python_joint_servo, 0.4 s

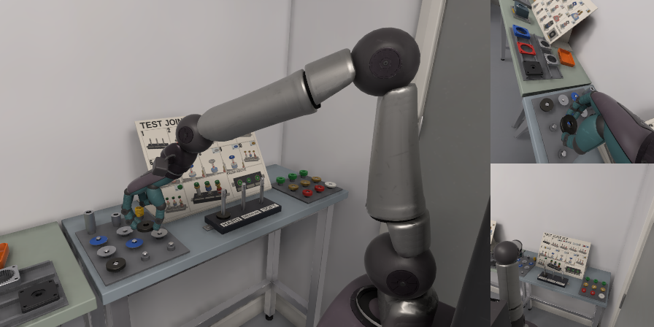R joints -22 13 0 101 9 29 -13, 525 216 79, 0 0 -100, 88 48 0, 33, tips 15 23 124, 24 70 125, 6 71 125, -10 41 58, -21 40 52. Torso joints 487. Base. Camera -28 547 428, 61 -73 -32, -76 -64 3
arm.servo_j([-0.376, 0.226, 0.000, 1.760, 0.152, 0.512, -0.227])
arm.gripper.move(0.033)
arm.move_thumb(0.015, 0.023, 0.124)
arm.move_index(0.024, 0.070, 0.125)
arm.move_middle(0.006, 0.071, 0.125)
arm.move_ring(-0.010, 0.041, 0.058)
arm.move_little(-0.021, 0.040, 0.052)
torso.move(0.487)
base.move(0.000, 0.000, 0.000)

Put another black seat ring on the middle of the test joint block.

arm.servo_j([-0.316, 0.071, -0.089, 1.739, 0.097, 0.685, -0.142])
arm.gripper.move(0.018)
arm.move_thumb(0.016, 0.034, 0.122)
arm.move_index(0.024, 0.065, 0.124)
arm.move_middle(0.006, 0.065, 0.124)
arm.move_ring(-0.011, 0.042, 0.057)
